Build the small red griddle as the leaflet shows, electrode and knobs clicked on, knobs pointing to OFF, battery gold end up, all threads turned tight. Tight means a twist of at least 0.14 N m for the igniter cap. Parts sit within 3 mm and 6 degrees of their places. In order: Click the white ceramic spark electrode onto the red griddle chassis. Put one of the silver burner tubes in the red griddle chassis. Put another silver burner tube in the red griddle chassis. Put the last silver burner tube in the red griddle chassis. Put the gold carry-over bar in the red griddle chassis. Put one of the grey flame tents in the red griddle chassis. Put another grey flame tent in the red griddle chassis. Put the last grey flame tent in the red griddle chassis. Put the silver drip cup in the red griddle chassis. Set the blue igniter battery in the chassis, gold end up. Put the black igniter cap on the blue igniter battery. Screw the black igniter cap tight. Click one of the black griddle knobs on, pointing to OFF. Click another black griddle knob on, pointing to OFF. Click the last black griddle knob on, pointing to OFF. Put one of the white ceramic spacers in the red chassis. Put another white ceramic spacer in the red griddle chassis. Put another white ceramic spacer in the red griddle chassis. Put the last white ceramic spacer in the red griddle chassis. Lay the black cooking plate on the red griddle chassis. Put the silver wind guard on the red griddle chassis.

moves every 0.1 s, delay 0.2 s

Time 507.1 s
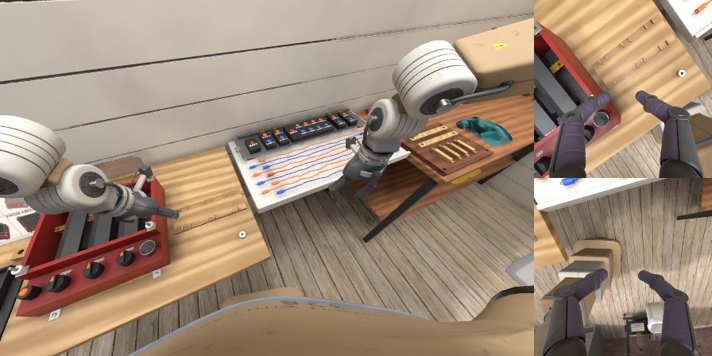C551 R556600317500600499599500515045t500469646i500530646e600505300 L440608308507594533597500477036t500527646i500474647e386517274

L561499500500507500500
L559499501500507500500
L557505501500507500500
L550516500500506499500e546515515
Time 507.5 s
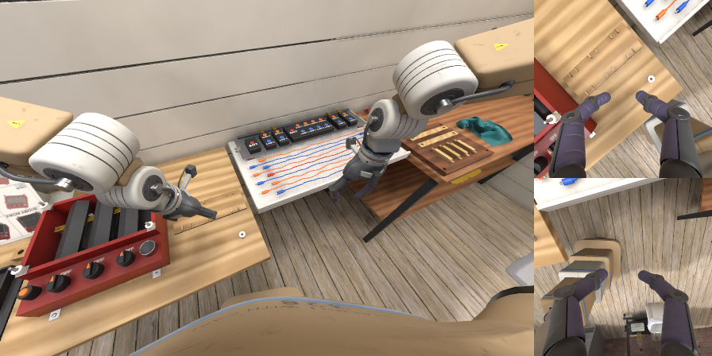C551 R556600317500600499599500515045t500469646i500530646e600505300 L465608309510594532595500468037t500527646i500474647e408517287

L538528500500505499500e535524512
L523538499e524531509
L510545499e513535506
L501547499
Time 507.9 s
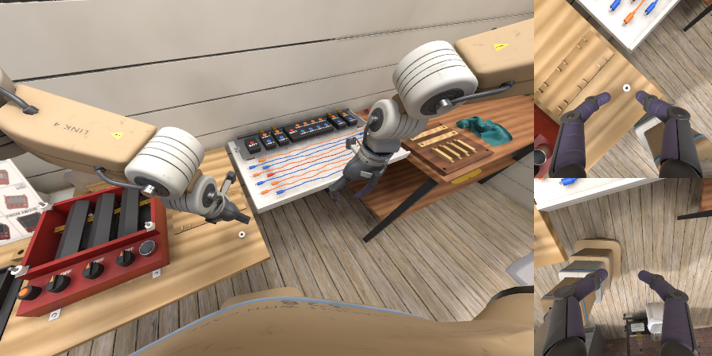C551 R555601317500600500599501515045t500469646i500530646e600505300 L478619310512594531593500463037t500527646i500474647e424525292

L499545499
L499539498
L499529498
L498514499
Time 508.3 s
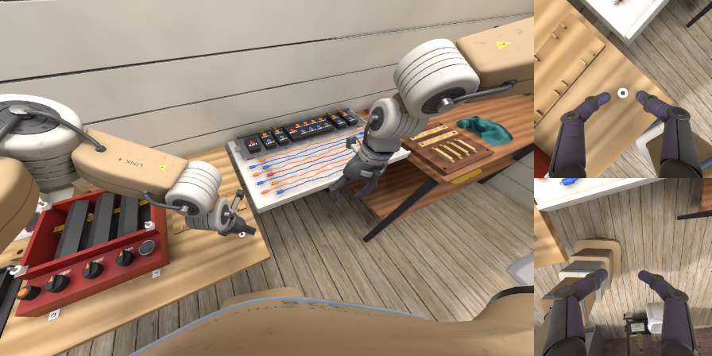C551 R555600317500600499599501515045t500469646i500530646e600504300 L479638309512594531593500463037t500527646i500474647e427539293

hold
hold
hold
hold
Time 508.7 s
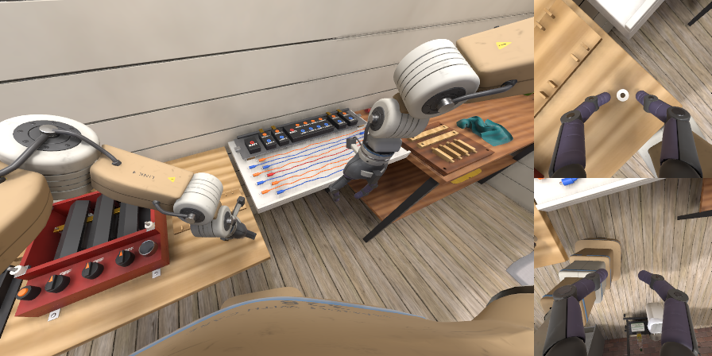C551 R555600317499600499599501515045t500469646i500530646e600504300 L479641310513594531593500463037t500527646i500474647e426542293

hold
hold
L498499498
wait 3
L499506499
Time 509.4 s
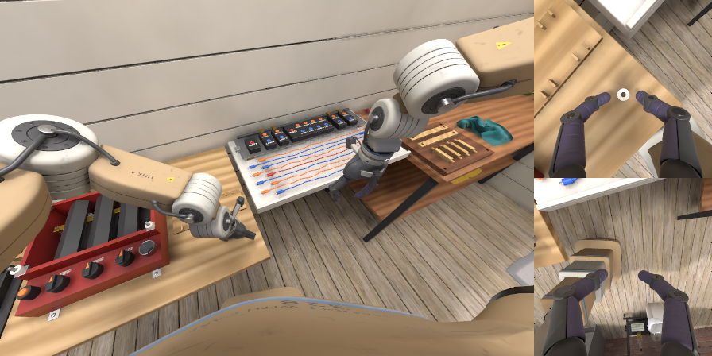C551 R555600317500600499599501515045t500469646i500530646e600504300 L478641309513594531593500463037t500527646i500474647e426542293

L499513498501500500500
L499517498
L499516498
L499510499
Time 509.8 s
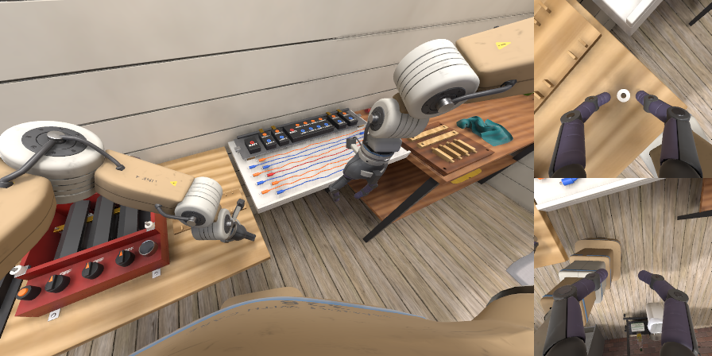C551 R555600317500600499599501515045t500469646i500530646e600504300 L478645309512594532593500463037t500527646i500474647e427546293

hold
hold
Lt500495500i500505500
hold
Lt500495500i500505500
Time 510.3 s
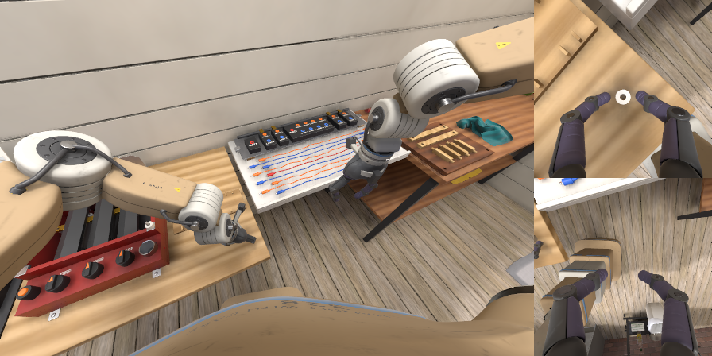C551 R555600317499600499599501515045t500469646i500530646e600504300 L478648309513594532593500463033t500525646i500476647e427548292

L499499499t500495500i500505500
Lt500495500i500505500
Lt500495500i500505500
Lt500495500i500505500
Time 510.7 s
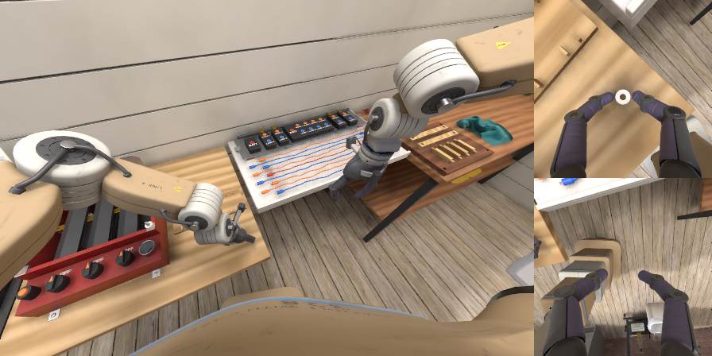C551 R555600317499600499599501515045t500469646i500530646e600504300 L478648309513594532593500463022t500520646i500481647e427548292

Lt500495500i500505500
Lt500497499i500504499
Lt500491496i500513494
Lt500485493i500522490
Lt500489495i500516493
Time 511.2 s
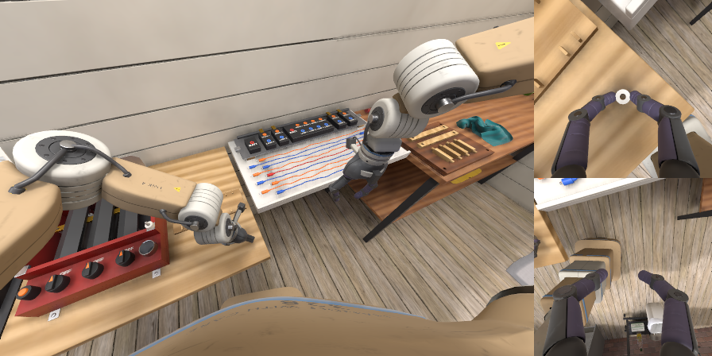C551 R555600317499600499599501515045t500469646i500530646e600504300 L478648309513594532593500463017t500517647i500483647e427548292

Lt500494498i500509497
hold
hold
L496482500i500510496
L491467503500499500500
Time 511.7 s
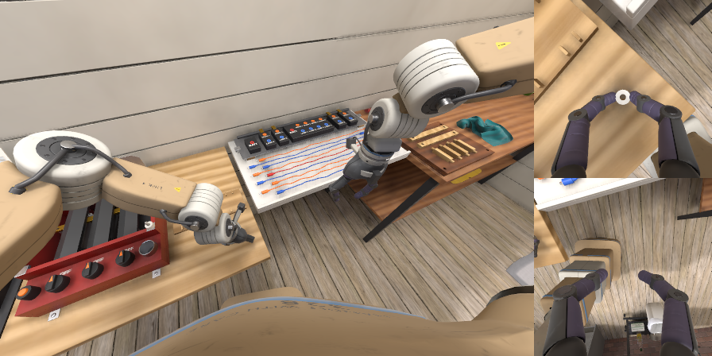C551 R555600317500600499599501515045t500469646i500530646e600504300 L478648309513594532593500463016t500516646i500484646e427548292

L477464511500494500500t500492497i500511496
L463473518500490500500t500491496i500513495
L455479523500488500500t500489496i500516494
L453482523500488500500t500493497i500510496
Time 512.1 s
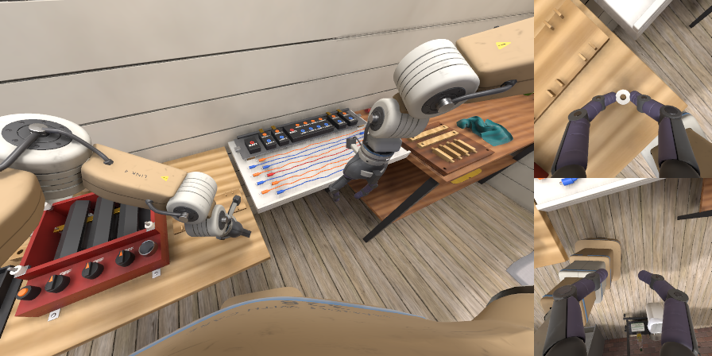C551 R555600317499600499599501515045t500469646i500530646e600504300 L472637312511594533595500468016t500517646i500484646e419538292

L453482523500488500500t500494498
L453482523500488500500
L454482524500488500500
L453482523500488501500
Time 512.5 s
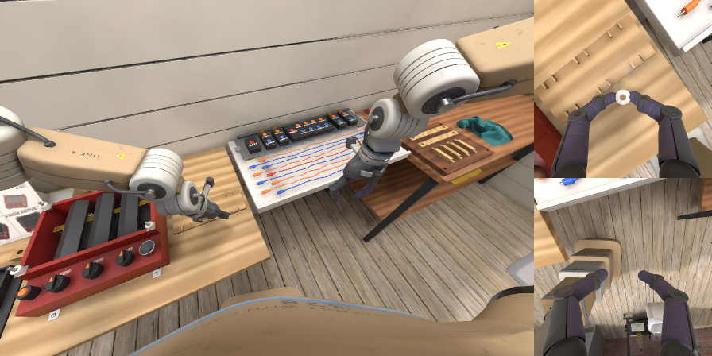C551 R556600317499600499599501515045t500469646i500530646e601504300 L451629323505594534599500486016t500517646i500484646e405532288

L454482523500488501500
L454482523501488500500
L454482523501488500500e485489490
L454482523500488501500
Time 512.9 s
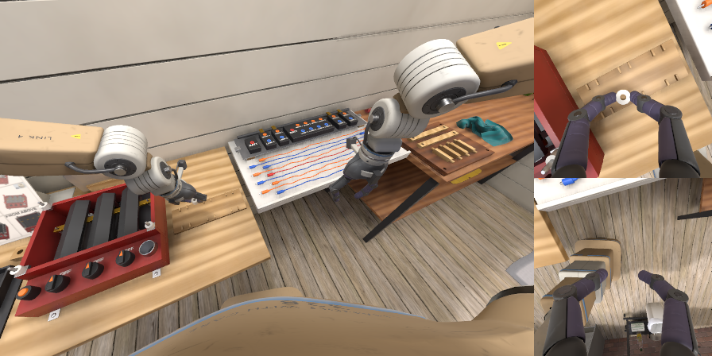C551 R556600317500600499599501515045t500469646i500530646e601504300 L432623333499594534600500503016t500517646i500484646e395528283

L454482523500488501500
L455482523500488500500
L454482523500488500500
L454482523501489501500
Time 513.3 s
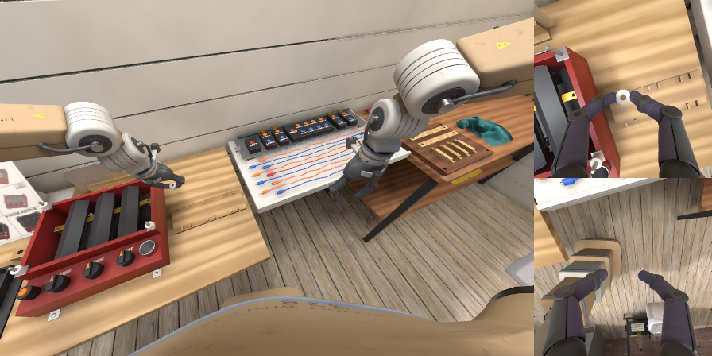C551 R556600317500600499599501515045t500469646i500530646e601504300 L416617342494594534598500518016t500517646i500484646e391524280

L455483523501488501500
L457487521501488500500
L471503514500492500500t500491497i500512496
L484517507500496501500t500493498i500509497
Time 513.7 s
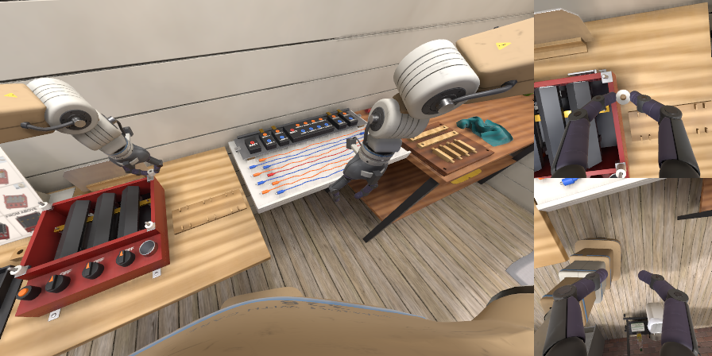C551 R556600317500600499599500515045t500469646i500530646e601504300 L395610353488594532593500536016t500517646i500484646e392524280

L494515502t500491497i500512496
L499505500t500493497i500510496
hold
hold
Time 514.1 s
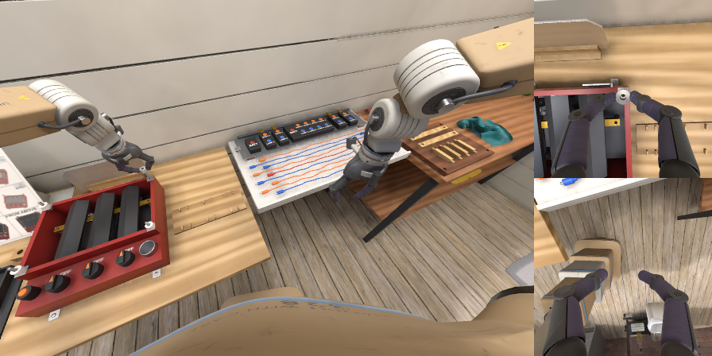C551 R556600317500600499599500515045t500469646i500530646e601504300 L390615355486594531592500539015t500516646i500484646e394528282

hold
hold
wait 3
L502498497
hold
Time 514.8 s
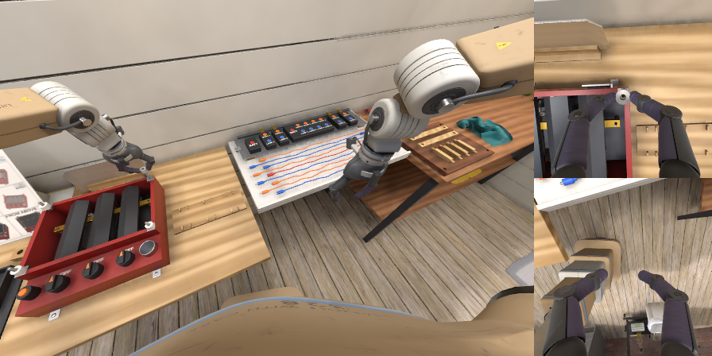C551 R556600317500600499599500515045t500469646i500530646e601504300 L390615355486594531592500539016t500516646i500484646e394528282

hold
hold
L500500498
L500502498
L501504498
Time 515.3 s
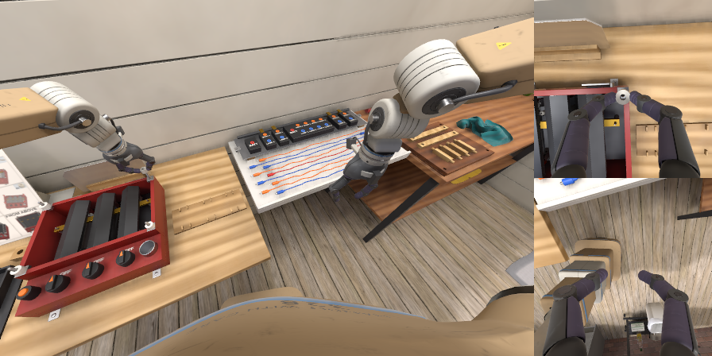C551 R556600317500600499599500515045t500469646i500530646e601504300 L390615355486594531592500539016t500516646i500484646e394528282

L501505498
L501505498
L500505498
L500505498
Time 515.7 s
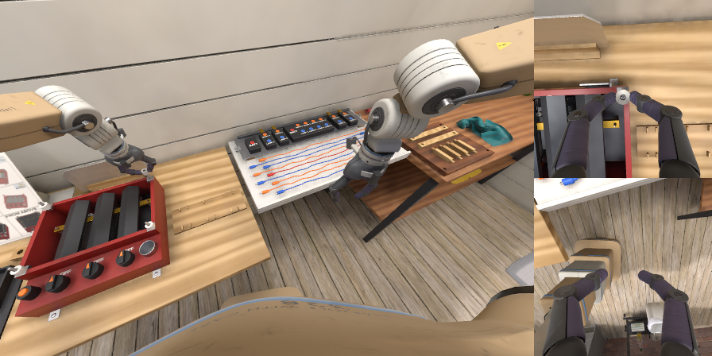C551 R556600317500600499599500515045t500469646i500530646e601504300 L391618355486594531592500539016t500516646i500484646e394529283

L500504498
L501504499
L501504499
L500505498
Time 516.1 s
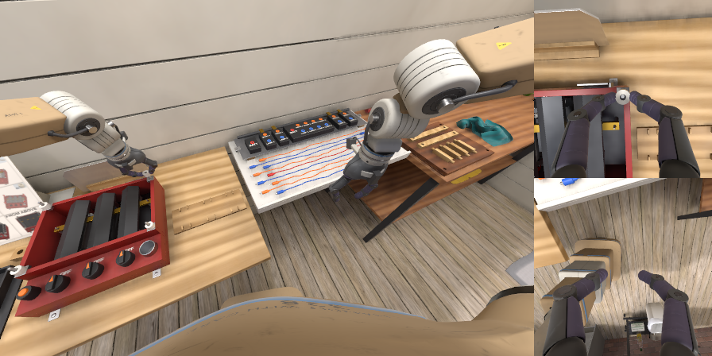C551 R556600317500600499599500515045t500469646i500530646e601504300 L391620355486594531592500539016t500516646i500484646e394531283

L500505498
L500505498
L501504498
L501504498
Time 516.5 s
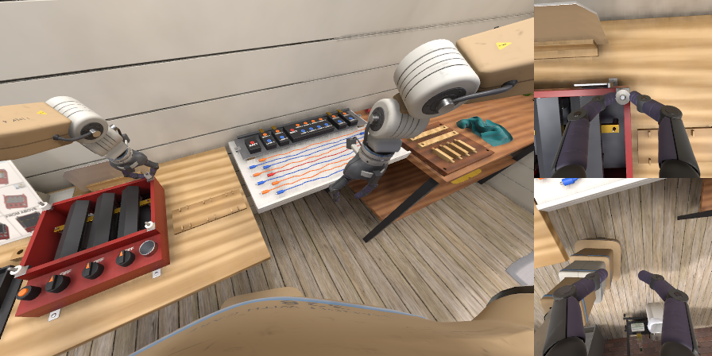C551 R556600317500600499599500515045t500469646i500530646e601504300 L391623355486594531592500539016t500516646i500484646e395533283

L500504498
L500503498
hold
Li500511496
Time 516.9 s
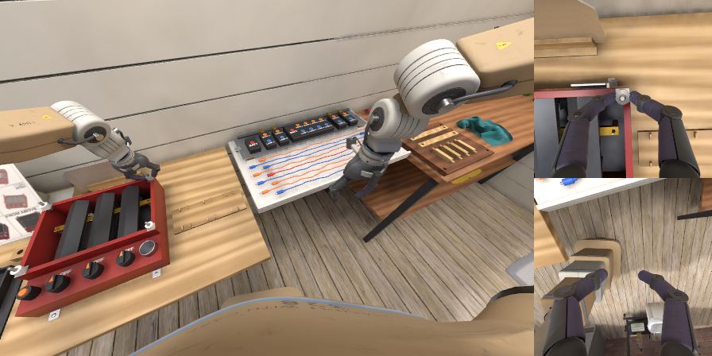C551 R556600317500600499599500515045t500469646i500530646e601504300 L390625355486594532592500539015t500516645i500484646e395534283

Lt500491497i500514495
Lt500490496i500516494
Lt500495498i500508497
Lt500501500i500500501
Lt500502500i500498500
Lt500504500i500496500
Lt500507500i500493500
Lt500507500i500491500
Li500491501
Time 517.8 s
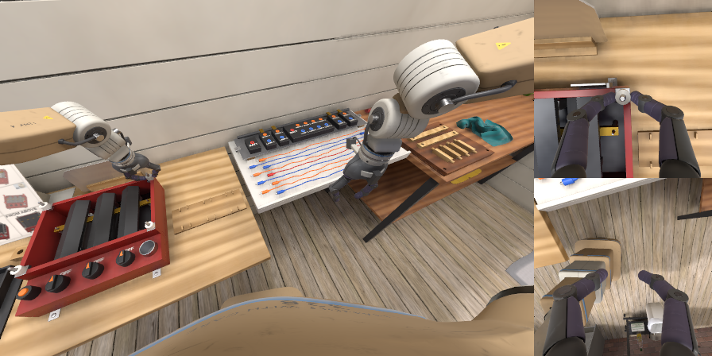C551 R556600317500600499599500515045t500469646i500530646e601504300 L390625355486594531592500539021t500520646i500482646e395534283

L500499499i500492501
R500507499t500511500i500489500 L500489499
R500522499t500506499i500492499 L500472498
R500533498t500504500i500497500 L508462492500501499500t500496500i500503500
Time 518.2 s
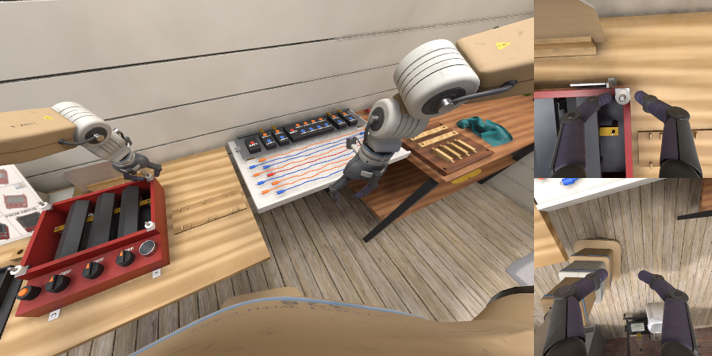C551 R556600317500600500599501515044t500469646i500530647e601505300 L391625355486594531592501539034t500526646i500474646e395533283

R500534498t500504500i500495500e497530514 L521466480499503499500
R501523498t500507499i500491498e500524509 L532478469498505499500i500505500
R501510498t500515495i500478492 L538486463497506499500t500497500i500505500
Rt500503499i500496499 L541492461497507499500i500505500
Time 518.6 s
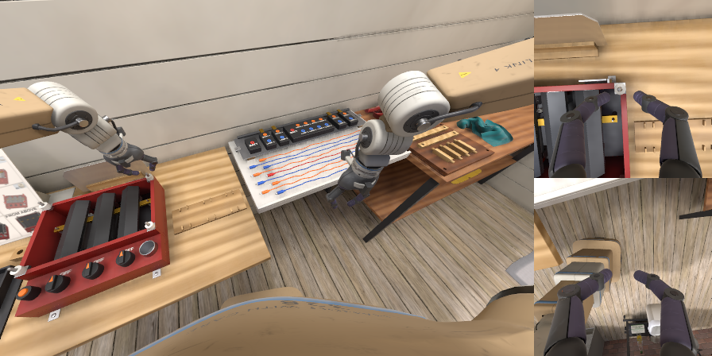C551 R556614317500600499599500515025t500479646i500520646e600515305 L398612349488594531593500536030t500522646i500476646e390524279

Rt500508498i500489497 L542494460497507499500t500499500i500503499
R500499499t500493503i500510505 L543495460497506499500t500493498i500510497e504489500
L543495460497506499500t500497500i500505499e508490503
Rt500493502 L542495461497506499500t500492497i500512496
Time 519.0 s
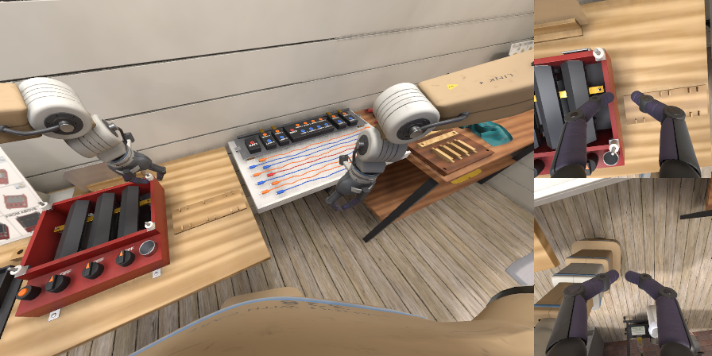C551 R556614317500600499599500515005t500487643i500509643e600515305 L412609335491595530596500528023t500520645i500480646e388519276

L542495461496507499500t500504502i500496502
L538495465497506499500
Ri500501500 L530497471497505499500
L520497480t500502500
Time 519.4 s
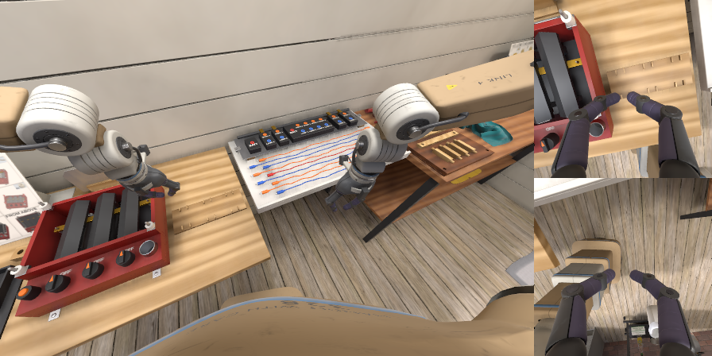C551 R556615317500600499599500515022t500480646i500519647e600516305 L431607319495596527598500519017t500518646i500484646e392516278

L509498490
hold
hold
hold
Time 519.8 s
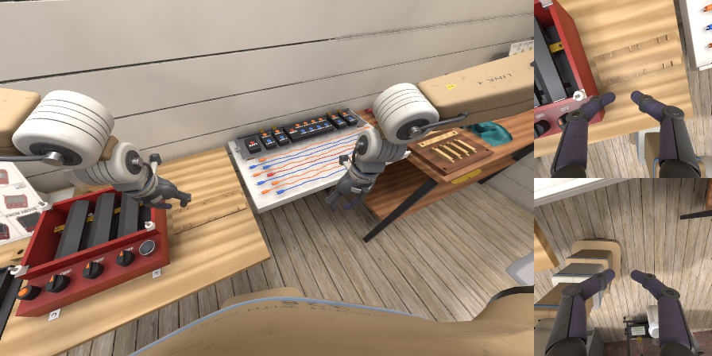C551 R556615317500600499599501515022t500480646i500519647e600516305 L436607314496597526599500516022t500520646i500481647e394515280

L500499498
hold
R499498499
R498498499
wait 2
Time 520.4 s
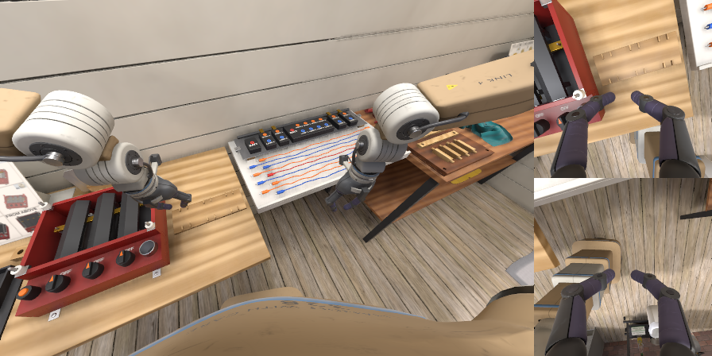C551 R555614317500600499599501515022t500480646i500519647e599515305 L436607314496597525599500516022t500520646i500481647e394515280

hold
B500502500
B499509502
B497519504
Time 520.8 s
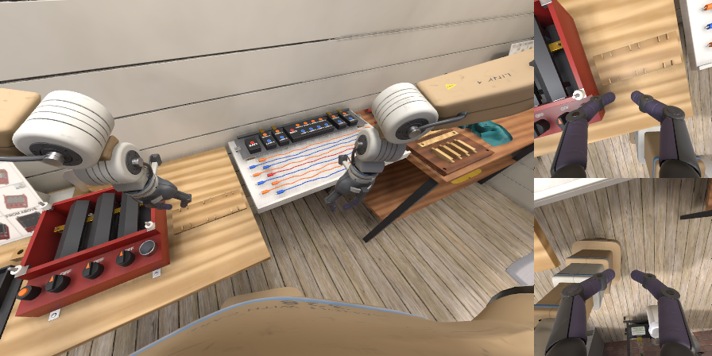C551 R555614317499600499599501515022t500480646i500519647e599515305 L436607314496597525599500516022t500520646i500481647e394515280

B495530506
B494539508
B493547510
B491554511
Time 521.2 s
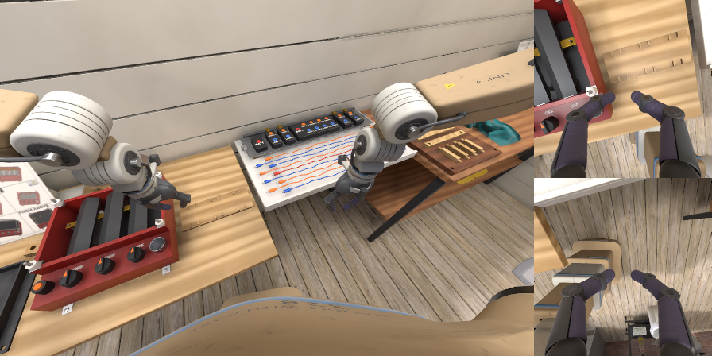C551 R554614317500600499599500515022t500480646i500519647e601515306 L435607313496597525599500516022t500520646i500481647e396515280

B490561512
R500499498 B489565513
B489566514
B489568514
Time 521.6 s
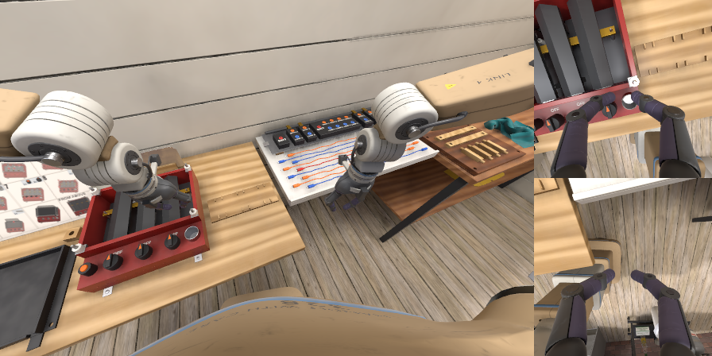C551 R555614317500600499599501515022t500480646i500519647e603515306 L436607313496597525599500516022t500520646i500481647e398515281

B489567514
B489566514
B490561513
B491556511
